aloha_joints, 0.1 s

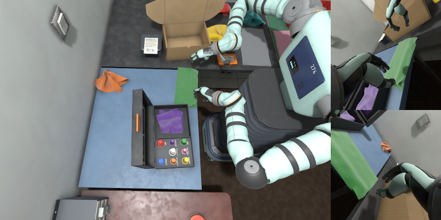R joints 31 62 -51 137 40 -101 102, 409 -229 88, 18 -15 -97, 98 3 17, 28, tips 13 19 105, 18 60 105, 3 59 105. L joints 73 40 -91 121 33 -66 97, 405 -22 79, 17 -13 -98, -72 66 -21, 29, tips 13 -19 104, 17 -60 105, 3 -60 105. Torso joints 265. Base. Camera 600 379 870, -2 -39 -92, -100 1 2
[1.280, 0.703, -1.584, 2.106, 0.569, -1.157, 1.687, 0.36, 0.013, -0.019, 0.104, 0.017, -0.060, 0.105, 0.003, -0.060, 0.105, 0.537, 1.087, -0.889, 2.390, 0.698, -1.764, 1.773, 0.35, 0.013, 0.019, 0.105, 0.018, 0.060, 0.105, 0.003, 0.059, 0.105, 0.265, 0.000, 0.000, 0.000]

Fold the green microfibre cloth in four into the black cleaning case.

[1.345, 0.720, -1.609, 2.103, 0.623, -1.080, 1.645, 0.35, 0.013, -0.019, 0.104, 0.017, -0.060, 0.105, 0.003, -0.060, 0.105, 0.562, 1.113, -0.863, 2.397, 0.777, -1.746, 1.745, 0.35, 0.013, 0.019, 0.105, 0.018, 0.060, 0.105, 0.003, 0.059, 0.105, 0.265, 0.000, 0.000, 0.000]
